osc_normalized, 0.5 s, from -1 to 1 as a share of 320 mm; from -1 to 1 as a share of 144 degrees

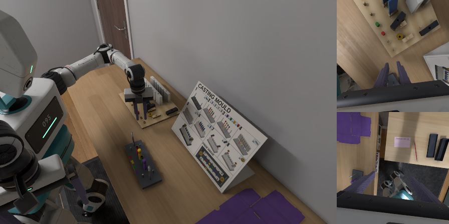R 320 -300 313, 0 0 -100, -82 -57 0, 128. L 420 270 100, 1 -1 -100, 99 17 0, 28. Base. Camera 599 -490 822, -4 74 -67, 100 6 0

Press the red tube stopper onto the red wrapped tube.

[0.000, 0.000, 0.000, 0.000, 0.000, 0.000, -1.00, -0.117, 0.322, -0.087, 0.000, 0.000, 0.000, 0.56, 0.000, 0.000, 0.000]
